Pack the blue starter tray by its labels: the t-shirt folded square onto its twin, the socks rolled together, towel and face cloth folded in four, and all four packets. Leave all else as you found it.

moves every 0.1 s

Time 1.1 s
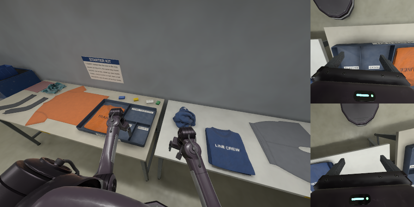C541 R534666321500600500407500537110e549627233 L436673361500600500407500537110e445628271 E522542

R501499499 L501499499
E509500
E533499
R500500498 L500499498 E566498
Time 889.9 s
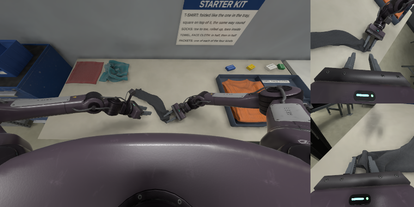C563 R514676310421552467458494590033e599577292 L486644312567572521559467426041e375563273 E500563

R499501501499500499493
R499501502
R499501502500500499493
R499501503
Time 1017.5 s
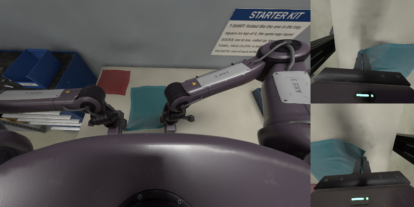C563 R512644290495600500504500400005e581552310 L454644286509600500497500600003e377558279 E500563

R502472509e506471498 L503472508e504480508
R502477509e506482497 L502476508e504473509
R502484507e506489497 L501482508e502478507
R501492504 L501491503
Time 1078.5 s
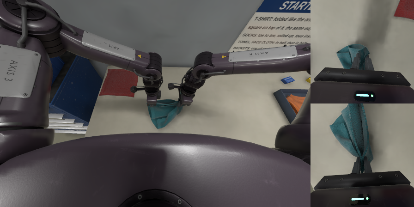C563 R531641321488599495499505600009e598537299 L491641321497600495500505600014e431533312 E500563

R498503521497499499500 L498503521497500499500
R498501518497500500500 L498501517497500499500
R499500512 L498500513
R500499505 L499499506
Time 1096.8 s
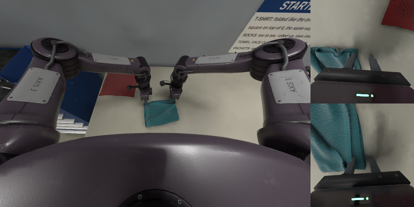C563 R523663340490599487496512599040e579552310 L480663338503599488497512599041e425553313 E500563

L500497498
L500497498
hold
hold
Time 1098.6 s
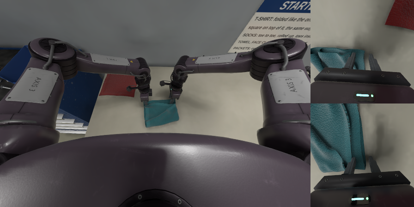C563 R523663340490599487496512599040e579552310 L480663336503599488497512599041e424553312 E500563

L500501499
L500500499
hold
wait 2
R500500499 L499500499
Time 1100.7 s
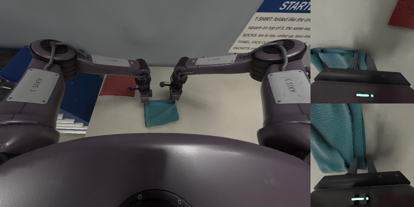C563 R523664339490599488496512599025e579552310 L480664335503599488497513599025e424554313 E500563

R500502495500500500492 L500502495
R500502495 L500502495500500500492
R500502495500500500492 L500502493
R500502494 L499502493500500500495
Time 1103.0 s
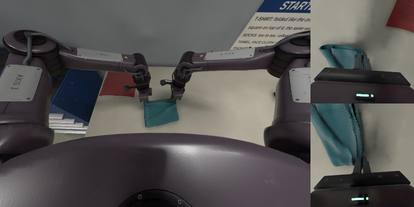C563 R524652335490599493496507600005e587545307 L481652331503600494497506600004e418547311 E500563

R500492498501500500500 L499492498
hold
hold
hold
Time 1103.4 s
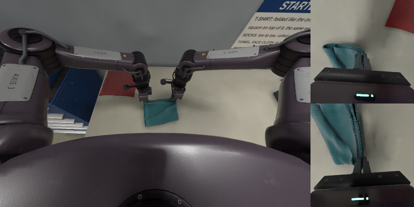C563 R524649335490599494496506600005e587544307 L480649331503600495497506600004e417546311 E500563

L500499499
R500499498
L501499499501500500500
hold
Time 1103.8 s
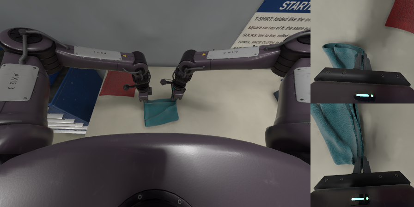C563 R524649334490599494496506600005e587544306 L481649331503600495497505600004e417546311 E500563

hold
hold
R499495498 L500495498
R499491497 L500490496
R500486495 L500485495e499490499
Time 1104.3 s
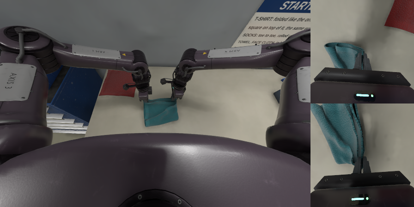C563 R524647334490599494496506600005e588543306 L481647331503600495497505600004e417545310 E500563

R500482494e503490498 L500483495e500488499
R500480494 L500481495
R500480495 L500480496
R500481496 L500481496
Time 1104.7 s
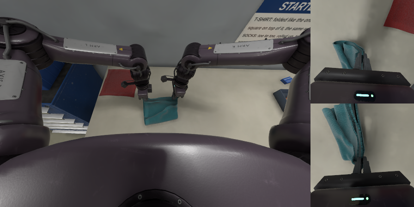C563 R524639332490599494496506600005e590539305 L481639329503600495497505600004e415541310 E500563

R499480497 L500480497
R500480498502500500500 L500481498501500500500
R500481498504500499500 L499481499503500501500
R500480499505500499500 L500480499505500501500
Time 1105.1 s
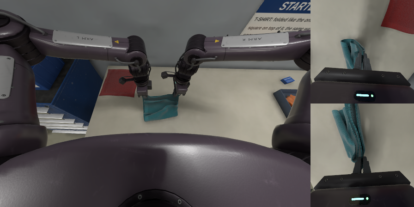C563 R524631331491600497496503600005e592535303 L481632329503600497497503600004e414537308 E500563

R499480499506500500500 L500480499506500500500e500483496
R499480499506500500500 L500480500506500500500e499475494
R500480499506501499500 L499480500507500500500e499480494
R500480500507501499500 L500480500507500500500e498487495
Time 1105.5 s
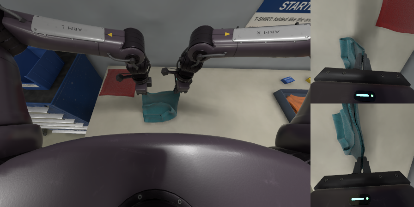C563 R524622331491599506497494600005e594531300 L481623329502600507497493600004e413528306 E500563

R499481500507500499500 L499481501506500500500e498490496
R499484500505500500500 L499484502505500500500
R500489500503500500500 L499489501504500500500
R500494500502500500500 L500494500
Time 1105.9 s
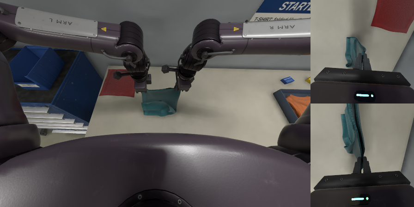C563 R524616332492599514497486599005e596528298 L481616330502599515497485599004e412524305 E500563

hold
hold
hold
hold
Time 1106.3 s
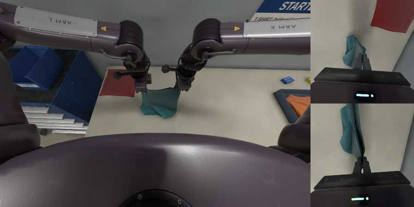C563 R524616332491599514497486599005e596527298 L481616330502599515497485599004e412524304 E500563

hold
hold
hold
hold
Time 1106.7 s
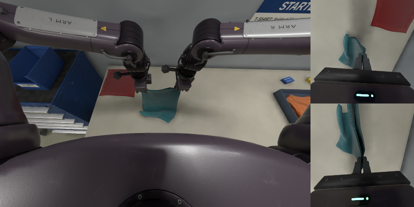C563 R524616332491599514497486599005e596527298 L481616330502599515497485599004e412524304 E500563

hold
hold
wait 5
R500498499 L500498499
R500493499e498492501 L500493499e501494500
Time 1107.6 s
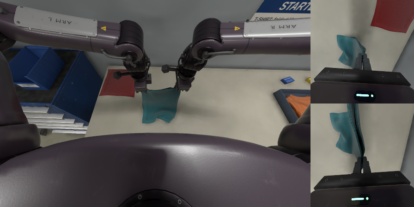C563 R524615332491599514497486599005e596527298 L481616330502599515497485599004e412524304 E500563

R500485499e498484501 L500485499e501486501
R499478498e498479501 L499479498e501480501
R499474498e499478501 L499475498e501477500
R500472499e499477500 L499472499e500476499
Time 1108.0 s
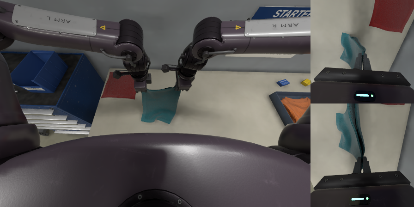C563 R524614332491599514497485599005e596528297 L481615330502599515497485599004e412524304 E500563

R500475499e499478500 L500475499e501478500
R500479499e498480501 L500479499e501481501
R500479499e498480501 L500479499e501481501
R499479499e499480501 L500479499e501481501
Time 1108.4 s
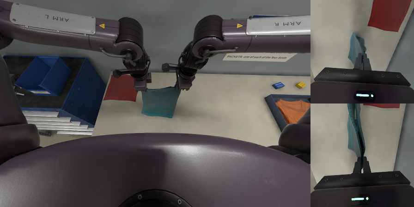C563 R524614332491599514497486599005e596527297 L481614330502599515497485599004e411524304 E500563

R499480499e499481502 L499479499e501481501
R499479498e499480502 L499479499e501480501
R500478498e499479501 L499479499e501479501
R500481499e498480502 L500482498e502480501
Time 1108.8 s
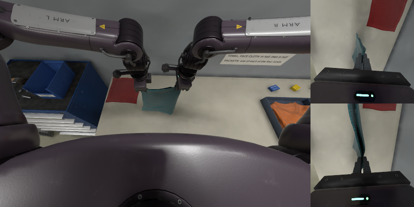C563 R524614332491599514497486599005e596527297 L481615330502599515497485599004e411524304 E500563

R500487499e498485502 L500487498e502485502
hold
hold
hold
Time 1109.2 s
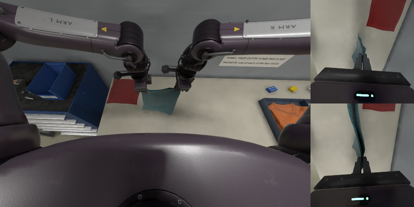C563 R524616332491599514497486599005e596527298 L481616330502599515497485599004e412524304 E500563

hold
hold
hold
hold
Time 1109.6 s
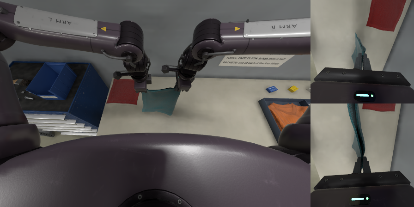C563 R524616332491599514497486599005e596527298 L481616330502599515497485599004e412524304 E500563

hold
hold
hold
hold
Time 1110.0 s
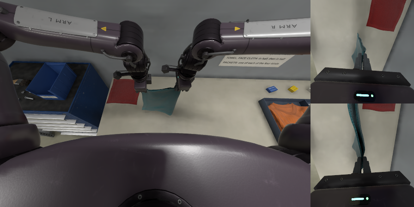C563 R524616332491599514497486599005e596527297 L481616330502599515497485599004e412523304 E500563

hold
hold
hold
hold
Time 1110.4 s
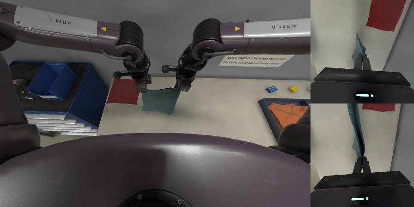C563 R524616332491599514497486599005e596527297 L481616330502599515497485599004e412523304 E500563

hold
hold
hold
hold
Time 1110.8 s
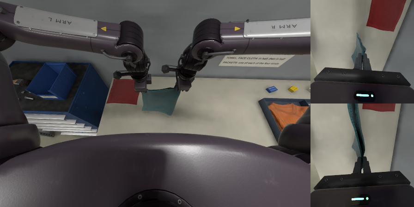C563 R524616332491599514497486599005e596527297 L481616330502599515497485599004e412523304 E500563

hold
hold
hold
hold
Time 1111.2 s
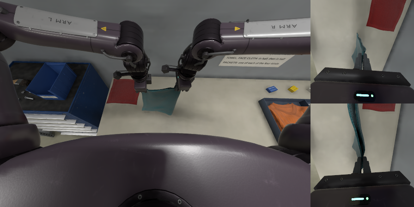C563 R524616332491599514497486599005e596527297 L481616330502599515497485599004e412523304 E500563

hold
hold
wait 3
R503498499 L503498499
R507497500 L507497500e510492501
